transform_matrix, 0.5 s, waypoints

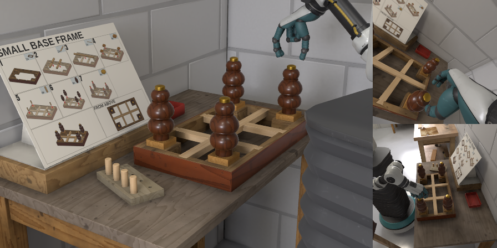R 561 -338 237, -1 0 -100, 99 17 -1, 55, tips 15 12 124, 24 82 125, 6 83 125, -10 40 66, -21 39 60. Base. Camera -409 822 566, 73 -59 -34, -63 -78 -1
matrix: -0.169 0.986 -0.008 0.561 0.986 0.169 0.000 -0.338 0.001 -0.008 -1.000 0.237; gripper: 0.055; thumb: 0.015 0.012 0.124; index: 0.024 0.082 0.125; middle: 0.006 0.083 0.125; ring: -0.010 0.040 0.066; little: -0.021 0.039 0.060
base: 0.000 0.000 0.000

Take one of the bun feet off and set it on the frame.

matrix: -0.170 0.985 0.004 0.561 0.985 0.170 -0.003 -0.337 -0.003 0.004 -1.000 0.215; gripper: 0.058; thumb: 0.015 0.011 0.124; index: 0.023 0.082 0.125
